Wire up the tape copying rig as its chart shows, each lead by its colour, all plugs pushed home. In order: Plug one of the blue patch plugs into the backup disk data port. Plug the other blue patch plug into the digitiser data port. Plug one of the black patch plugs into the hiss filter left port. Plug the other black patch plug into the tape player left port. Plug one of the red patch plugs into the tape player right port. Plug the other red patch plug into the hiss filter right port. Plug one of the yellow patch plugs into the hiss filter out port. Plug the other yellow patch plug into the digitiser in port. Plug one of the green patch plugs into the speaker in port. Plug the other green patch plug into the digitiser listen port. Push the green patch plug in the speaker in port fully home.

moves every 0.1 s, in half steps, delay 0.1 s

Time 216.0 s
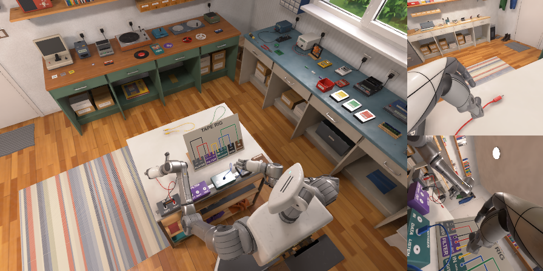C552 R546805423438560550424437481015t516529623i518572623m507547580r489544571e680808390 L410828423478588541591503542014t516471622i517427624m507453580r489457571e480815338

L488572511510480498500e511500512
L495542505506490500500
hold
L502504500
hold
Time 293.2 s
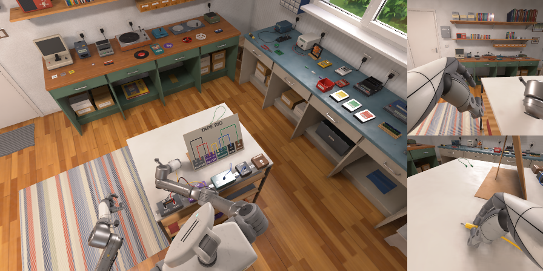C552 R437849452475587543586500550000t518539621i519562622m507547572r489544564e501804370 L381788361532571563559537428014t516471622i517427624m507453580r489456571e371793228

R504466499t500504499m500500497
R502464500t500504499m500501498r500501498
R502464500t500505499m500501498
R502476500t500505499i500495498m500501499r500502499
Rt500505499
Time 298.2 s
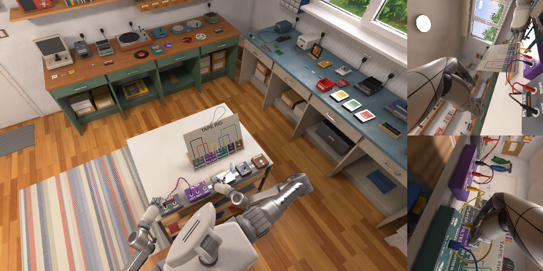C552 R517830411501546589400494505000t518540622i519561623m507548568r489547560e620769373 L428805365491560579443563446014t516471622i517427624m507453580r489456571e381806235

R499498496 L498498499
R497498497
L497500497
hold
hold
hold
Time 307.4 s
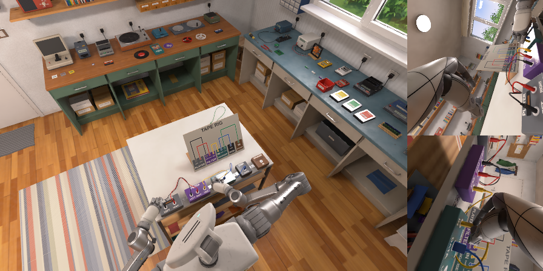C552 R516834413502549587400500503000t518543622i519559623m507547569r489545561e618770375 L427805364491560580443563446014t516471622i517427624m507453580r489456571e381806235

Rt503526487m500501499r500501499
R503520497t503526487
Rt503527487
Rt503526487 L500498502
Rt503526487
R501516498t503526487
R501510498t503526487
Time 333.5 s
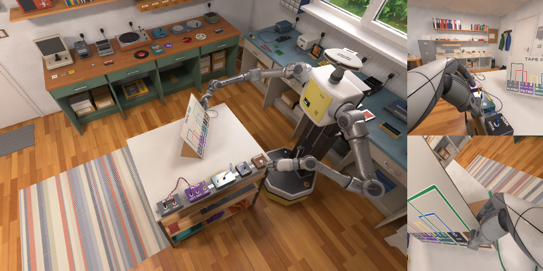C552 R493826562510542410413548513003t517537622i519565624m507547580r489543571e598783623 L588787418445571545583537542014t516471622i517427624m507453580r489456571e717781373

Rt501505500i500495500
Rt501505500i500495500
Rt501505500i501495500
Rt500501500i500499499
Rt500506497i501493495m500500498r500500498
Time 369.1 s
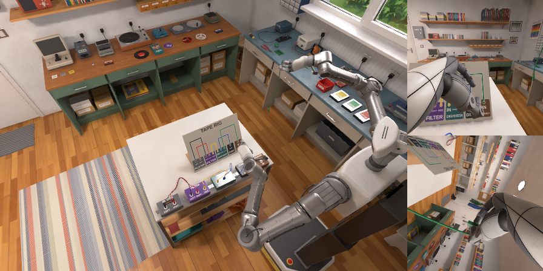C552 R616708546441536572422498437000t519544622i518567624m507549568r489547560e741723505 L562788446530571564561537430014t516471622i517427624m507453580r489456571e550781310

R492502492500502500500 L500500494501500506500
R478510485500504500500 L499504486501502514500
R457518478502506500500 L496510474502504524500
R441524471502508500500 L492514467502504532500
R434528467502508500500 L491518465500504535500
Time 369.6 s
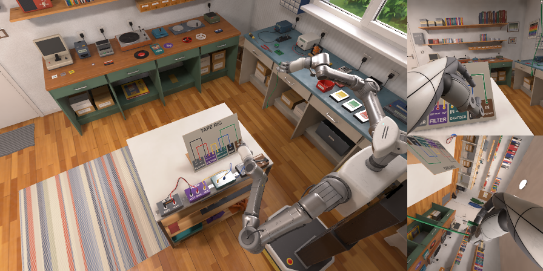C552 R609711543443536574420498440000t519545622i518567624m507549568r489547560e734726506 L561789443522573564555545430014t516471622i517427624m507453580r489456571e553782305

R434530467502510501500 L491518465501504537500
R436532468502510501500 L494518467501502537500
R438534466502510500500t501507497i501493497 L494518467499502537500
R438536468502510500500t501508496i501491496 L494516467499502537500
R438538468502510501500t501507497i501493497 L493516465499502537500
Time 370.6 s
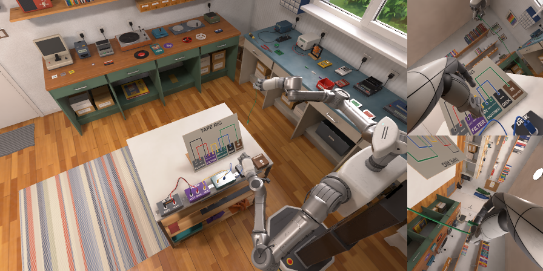C552 R577729528457535583411500454000t519545621i518567624m507549568r489547560e700743502 L554799425474574562513567427014t516471622i517427624m507453580r489456571e569788288

Rt501505498i501494498 L494518468497498536500e535516477
L494518468495498536500e540522478
L494520468495498536500e545524481
L495516472495498530500e539520484
L497512478496498524500
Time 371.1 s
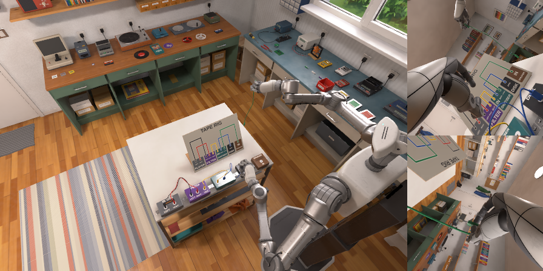C552 R575731527458534584411500455000t519545621i518568624m507549568r489547560e699744502 L551803418452565559494565424014t516471622i517427624m507453580r489456571e578792282

L499506488497498513500
hold
hold
L502498500
hold
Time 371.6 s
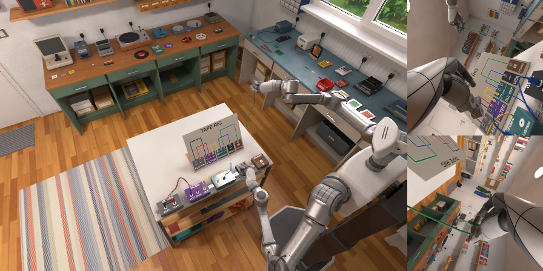C552 R575731527458534584411500455000t519545621i518568624m507549568r489547560e699744502 L550805415445560557488562423014t516471622i517427624m507453580r489456571e583794281

hold
hold
hold
hold
hold
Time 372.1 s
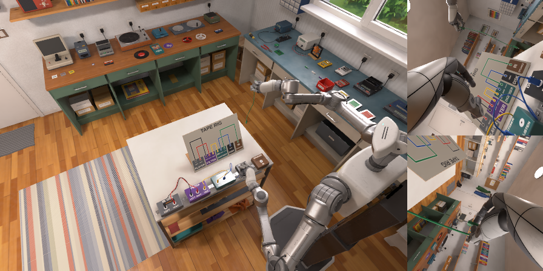C552 R575731527458534584411500455000t519545621i518568624m507549568r489547560e699744502 L549805415445560557488562423014t516471622i517427624m507453580r489456571e583794280

hold
hold
hold
hold
hold
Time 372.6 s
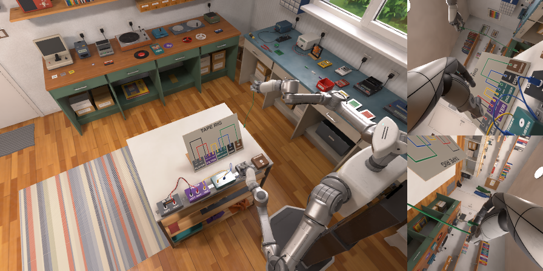C552 R575731527458534584411500455000t519545621i518568624m507549568r489547560e699744502 L549805415445560557488562423014t516471622i517427624m507453580r489456571e582794281

hold
hold
hold
hold
hold
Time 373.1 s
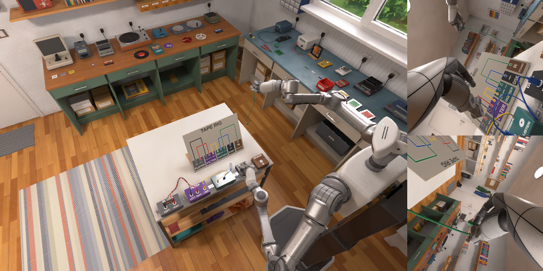C552 R575731527458534584411500455000t519545621i518568624m507549568r489547560e699744502 L549805415445560557488562423014t516471622i517427624m507453580r489456571e582794281

hold
hold
hold
hold
hold
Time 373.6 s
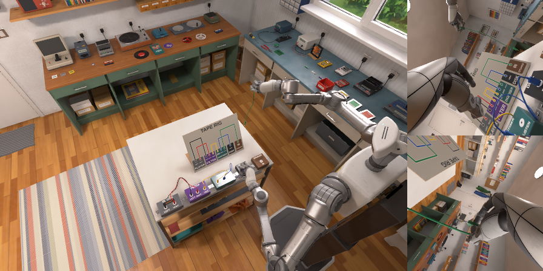C552 R575731527458534584411500455000t519545621i518568624m507549568r489547560e699744502 L549805415445560557488562423014t516471622i517427624m507453580r489456571e582794281

hold
hold
hold
hold
hold
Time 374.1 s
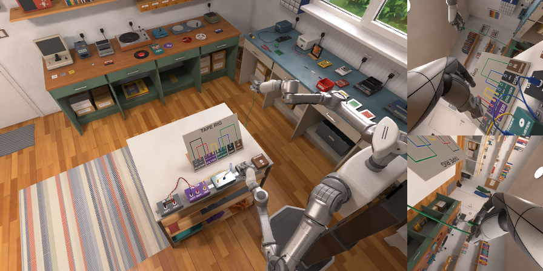C552 R575731527458534584411500455000t519545621i518568624m507549568r489547560e699744502 L549805415445560557488562423014t516471622i517427624m507453580r489456571e582794281

hold
hold
hold
hold
hold
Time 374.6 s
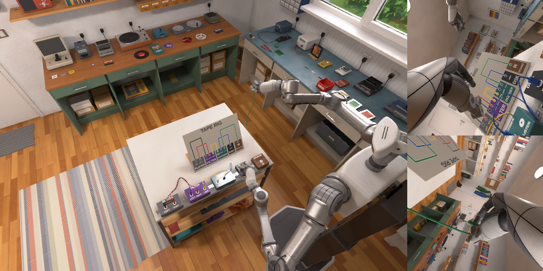C552 R575731527458534584411500455000t519545621i518568624m507549568r489547560e699744502 L549805415445560557488562423014t516471622i517427624m507453580r489456571e582794281

hold
hold
hold
hold
hold
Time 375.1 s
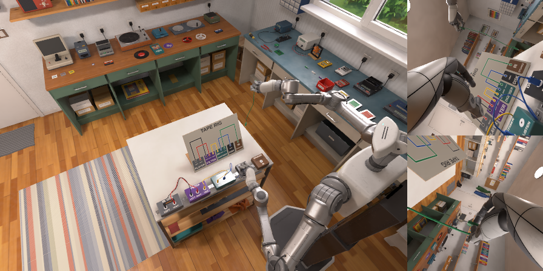C552 R575731527458534584411500455000t519545621i518568624m507549568r489547560e699744502 L549805415445560557488562423014t516471622i517427624m507453580r489456571e582794281

R499502496
R495504495
R492506494
R492506494
R492508492
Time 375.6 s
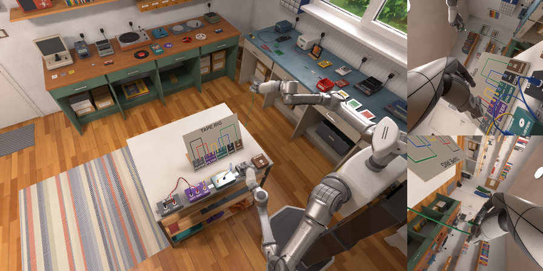C552 R573732526458534584411500455000t519545621i518568624m507549568r489547560e697744501 L549805415445561557488562423014t516471622i517427624m507453580r489456571e582794281

R492506492
R492506494
R492506494
R492506492
R492506492
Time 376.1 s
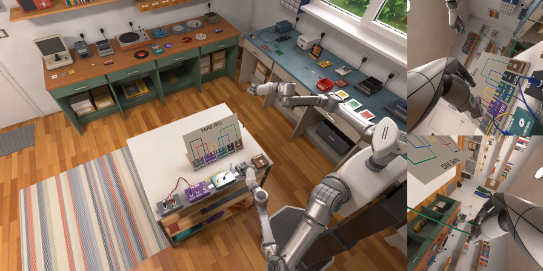C552 R570735525458534584411500455000t519545621i518568624m507549568r489547560e694746500 L549805415445561557488562423014t516471622i517427624m507453580r489456571e582794280

R494506493
R494506493
R499508494
R504512493
R511518487
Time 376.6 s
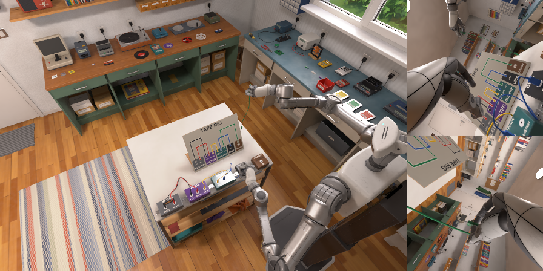C552 R568737523458534584411500455000t519545621i518568624m507549568r489547560e693748499 L549805415445561557488562423014t516471622i517427624m507453580r489456571e582794281

R515524478
R526530463
R536532448
R544534437t502506498
R547538431t502507497i501492496
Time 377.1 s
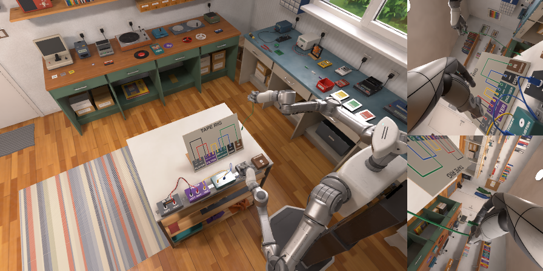C552 R572744516458534584411500455000t519545621i518568624m507549568r489547560e696755499 L549805415445561557488562423014t516471622i517427624m507453580r489456571e582794281

R548542428500500498500t502509497i501490496
R547546431t503510496i502489495
R545548433t503512495i502488495
R541554434t503513494i503487494
R539558435
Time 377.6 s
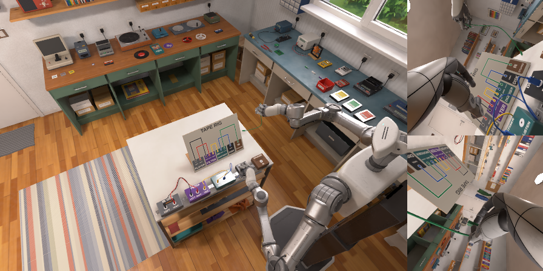C552 R585756496457534584411500455000t519545621i518567624m507549568r489547560e703770497 L549805415445561557488562423014t516471622i517427624m507453580r489456571e582794281

R536562437i502486494
R534564438
R532568440
R529570441e511556470
R523570443e511554468
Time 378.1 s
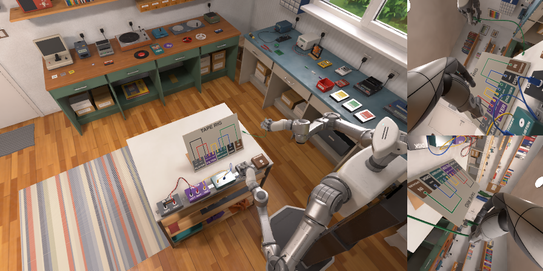C552 R593773480458535584411500455000t519546621i518567624m507549568r489547560e706785490 L549805415445561557488562423014t516471622i517427624m507453580r489456571e582794281

R519572446e510556465
R517574446e509558461
R515576445e508556459
R511576446
R508576449
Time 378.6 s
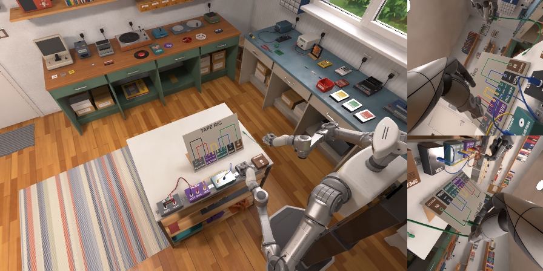C552 R597791468458535584411500455000t519546621i518567624m507549568r489547560e709797482 L549805415445561557488562423014t516471622i517427624m507453580r489456571e582794281

R504578451
R503580456t502510496i502488495
R502584460t502509497i502490496e513538462
R503584472t502507497i501491496e516532467
R504584483t502506498i501492497e519528470
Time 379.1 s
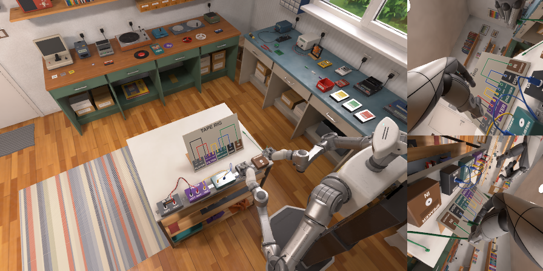C552 R597814455458535584411500455000t519546621i518567624m507549568r489547560e712811468 L549805415445561557488562423014t516471622i517427624m507453580r489456571e582794281

R504570491t502505499i501494498e519520477
R503552495t502505499e513512484
R502532500t502506497i501493497e508508492
R502520500t502506497e505506497
R502508500t502506497i501494497
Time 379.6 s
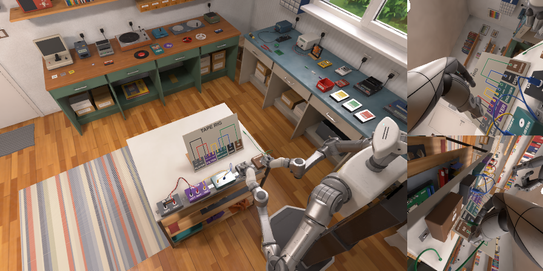C552 R597829453458535584411500455000t519545622i518568624m507549568r489547560e716815464 L549805415445561557488562423014t516471622i517427624m507453580r489456571e582794281

R504502499t502505498
Rt502505498
hold
hold
R499502502504500507500
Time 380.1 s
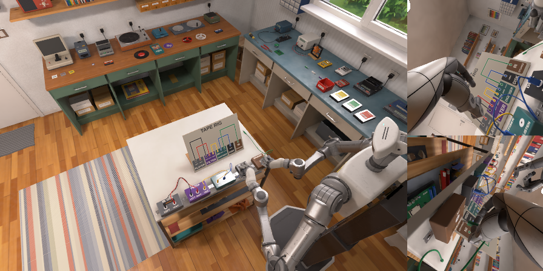C552 R598830453458535584411500455000t519545621i518568624m507549568r489547560e716815464 L549805415445560557488562423014t516471622i517427624m507453580r489456571e582794281

R497508505508500515500
R497514505509500518500t502506498i501493498
R499514502508500516500t502506498i501494498
R498508500t502506498
R500502500503500503500t502506498
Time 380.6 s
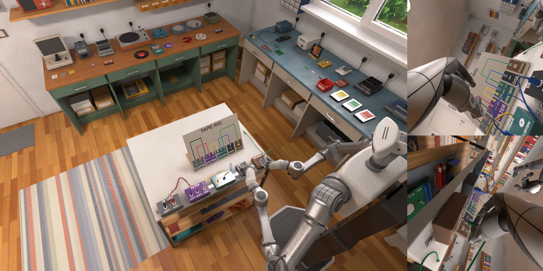C552 R596832454455525585411493455000t519545622i518568624m507549568r489547560e718817461 L549805415445561557488562423014t516471622i517427624m507453580r489456571e582794281

Rt502506498
Rt502505498
Rt502505498
hold
R503500497500500502500
hold
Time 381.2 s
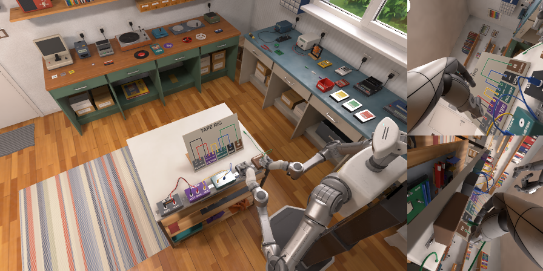C552 R596832454454524586411492455000t519545622i518568624m507549568r489547560e718818461 L549805415445560557488562423014t516471622i517427624m507453580r489456571e582794281

R504502499
R502504500
R502506500
R502504500
R502504500
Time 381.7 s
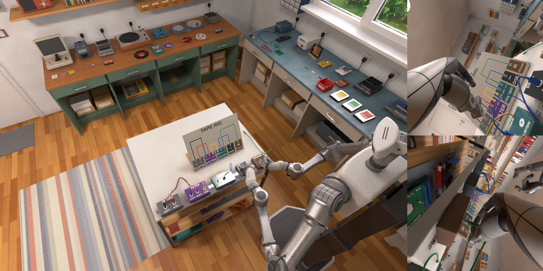C552 R596834454454523586411492455000t519545622i518568624m507549568r489547560e718818460 L549805415445561557488562423014t516471622i517427624m507453580r489456571e582794281

R502504500
R502506500t502506497i501493497
Rt502508497i501491497
Rt502509496i501490496
Rt502510496i502489495
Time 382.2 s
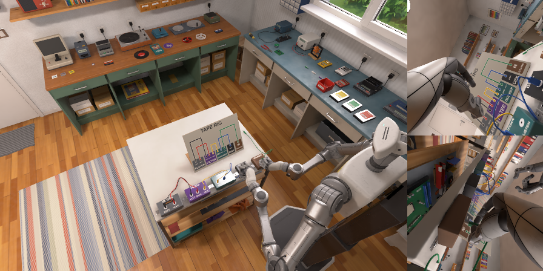C552 R596834453454523586411491455000t519545621i518567624m507549568r489547560e718818460 L549805415445560557488562423014t516471622i517427624m507453580r489456571e582794281

Rt502512495i502487494
Rt503513495i503486494
R502498501
R502494501
R502492501i502486494
R502488501t502510495i501488495
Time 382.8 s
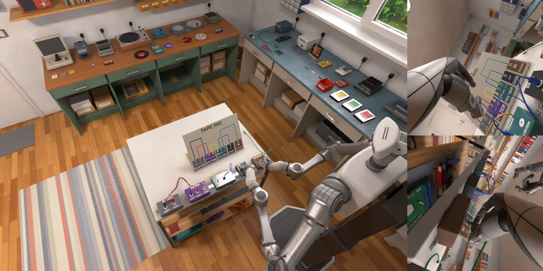C552 R596834454454523586411492455000t519546622i519567624m507549568r489547560e718818460 L549805415445561557488562423014t516471622i517427624m507453580r489456571e582794281

R504486499t502506497i500493497
R504488499t502505498i501494498
Rt502505498
Rt502505498i501494498
Rt502505498
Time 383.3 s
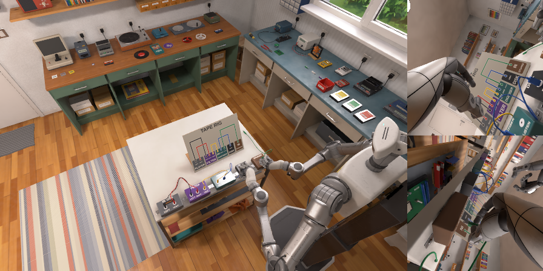C552 R596832454454523586411492455000t519545622i518567624m507549568r489547560e718818460 L549805415445560557488562423014t516471622i517427624m507453580r489456571e582794281

hold
hold
R501502498494500501500
R501506498490500502500
R502506500492500502500
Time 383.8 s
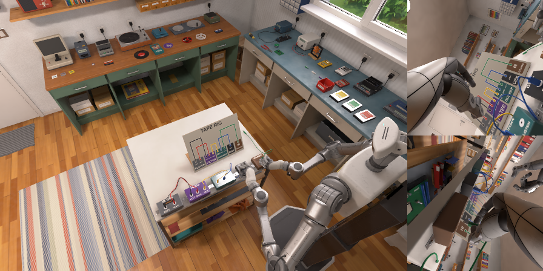C552 R596832454454525585411490455000t519545622i518567624m507549568r489547560e718818460 L549805415445560557488562423014t516471622i517427624m507453580r489456571e582794281

R502502500
R502502500
R502504500
R502506500
R502506500
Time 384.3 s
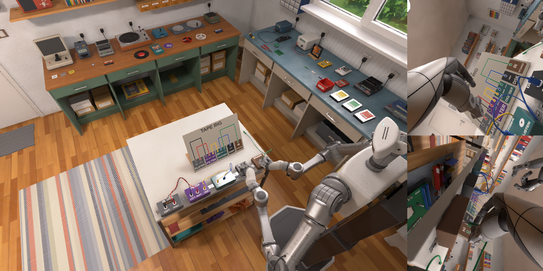C552 R596834454454527585411489455000t519545622i518567624m507549568r489547560e719819459 L549805415445561557488562423014t516471622i517427624m507453580r489456571e582794281

R502504500
R502506501t502507497i501493497
Rt502508496i501491496
Rt503510496i502490496
Rt503511495i502489495
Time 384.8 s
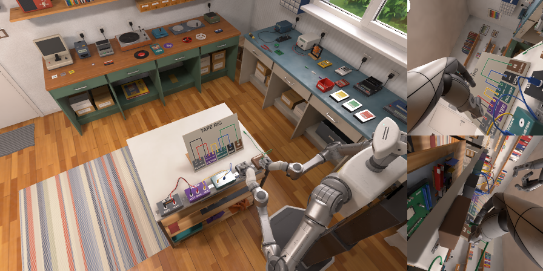C552 R596835454454527585411488455000t519545621i518567624m507549568r489547560e719819459 L549805415445560557488562423014t516471622i517427624m507453580r489456571e582794281

Rt503513495i502487495
Rt503513494i503487494
R502496500i502487494e496494509
R502490500e496492509
R502484501t503511495i502489496e498494507
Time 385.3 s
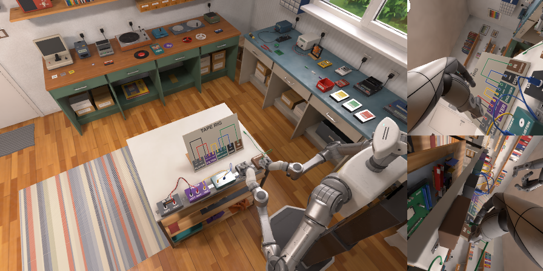C552 R596834454454527585411489455000t519545622i518566623m507549568r489547560e718818460 L549805415445561557488562423014t516471622i517427624m507453580r489456571e582794281

R504484499t502507497i501494498
R504490499t502506498i500495499
Rt502506497
Rt503506497i501495498
Rt502506497
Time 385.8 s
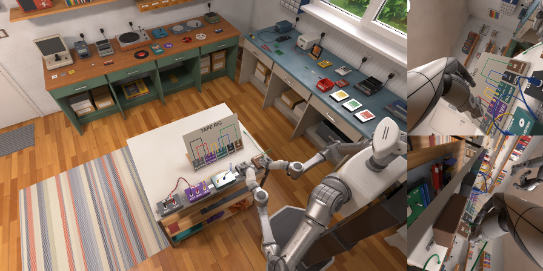C552 R596832454454527585411489455000t519545622i518567624m507549568r489547560e718818461 L549805415445560557488562423014t516471622i517427624m507453580r489456571e582794281

hold
R503502497498500500500
R503506497496500499500
R503506497
R504504499
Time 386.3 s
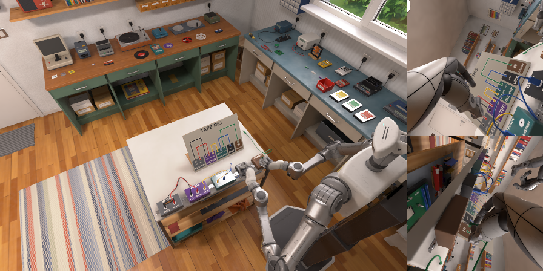C552 R596834453454529584411488456000t519545622i518567624m507549568r489547560e719818460 L549805415445560557488562423014t516471622i517427624m507453580r489456571e582794281

R504504499
R502504500
R502506500
R502506500
hold
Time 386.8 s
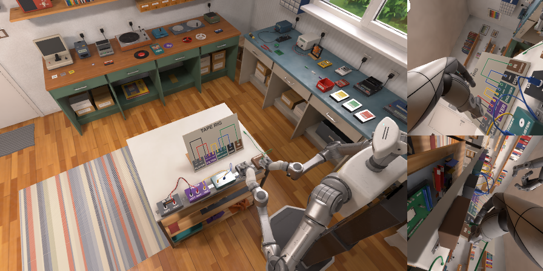C552 R596835453454529584411488456000t519545622i518567624m507549568r489547560e719818459 L549805415445560557488562423014t516471622i517427624m507453580r489456571e582794281

R502506501t502507497i501493498
Rt502509496i501491497
Rt503510495i502490496
Rt503512494i502489495
Rt503513494i502488495
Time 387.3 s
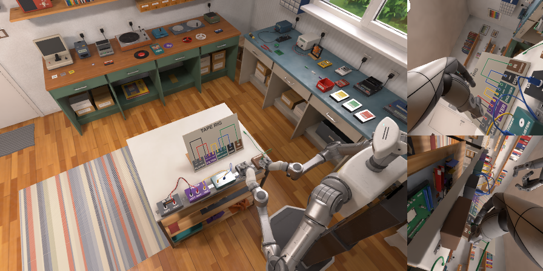C552 R596836453454529584411488456000t519545622i518567624m507549568r489547560e719819459 L549805415445560557488562423014t516471622i517427624m507453580r489456571e582794281

Rt503514493i502487494
R502494501
R502490501
R502484501t503512494i502489496
R504484499t503508496i501494498
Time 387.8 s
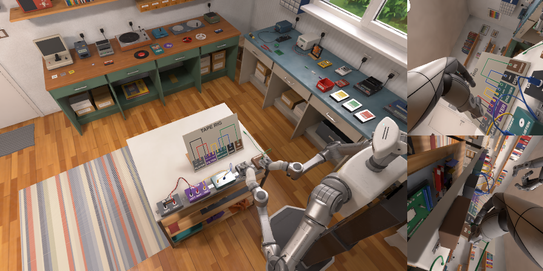C552 R596834453454529584411488456000t519545622i518566623m507549568r489547560e719818460 L549805415445561557488562423014t516471622i517427624m507453580r489456571e582794281

Rt502506497i500496499
Rt502506497
Rt502506497
Rt503506497
hold
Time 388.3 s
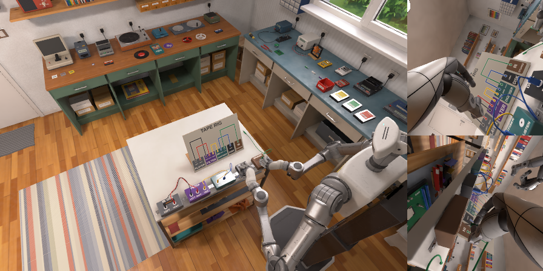C552 R596833453454529584411488456000t519545622i518567624m507549568r489547560e719818460 L549805415445560557488562423014t516471622i517427624m507453580r489456571e582794281

R503500497496500501500
R503502497492500502500
R505504497490500500500
R506504499490500500500
R504502499
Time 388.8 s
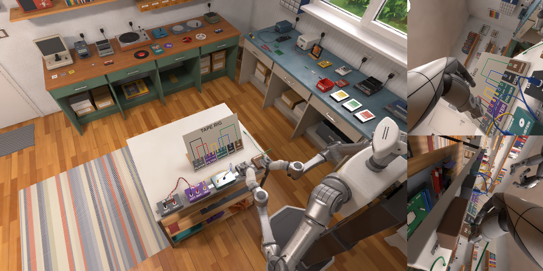C552 R597834453454534582411485457000t519545622i518567624m507549568r489547560e720819459 L549805415445560557488562423014t516471622i517427624m507453580r489456571e582794281

hold
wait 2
R504500499
hold
R504504499
R504506499
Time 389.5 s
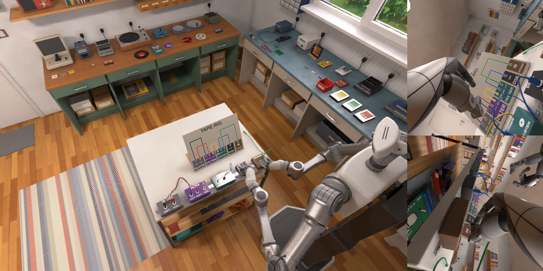C552 R597835453454535582411485457000t519545622i518567624m507549568r489547560e720819459 L549805415445560557488562423014t516471622i517427624m507453580r489456571e582794281

R501506498
R501504498
R502504500
Rt503507497i501495498
R502502501t502507497i501493498
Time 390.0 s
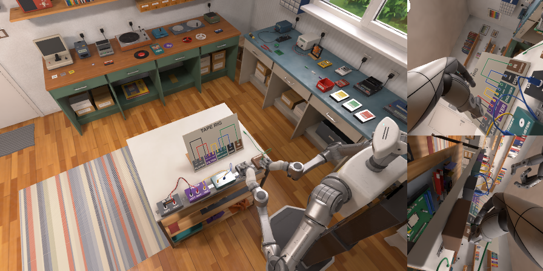C552 R597837452454534582411485457000t519546621i518567624m507549568r489547560e720819458 L549805415445560557488562423014t516471622i517427624m507453580r489456571e582794281

Rt502508497i501492497
Rt503510496i502490496
Rt503511495i502489495
Rt503515493i503485493
Rt504522488i504477488r500499501
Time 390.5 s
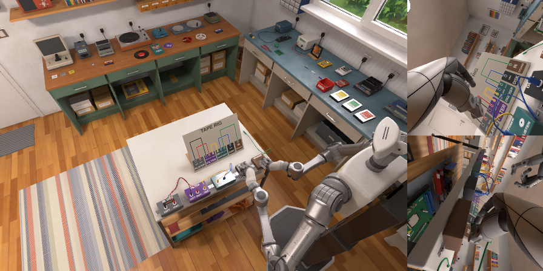C552 R597837453454535582411485457000t519546621i518567624m507549568r489547560e720819458 L549805415445560557488562423014t516471622i517427624m507453580r489456571e582794281

Rt504523487i505476487
Rt504523487i504475486
hold
R502504500r500501499
R502506500
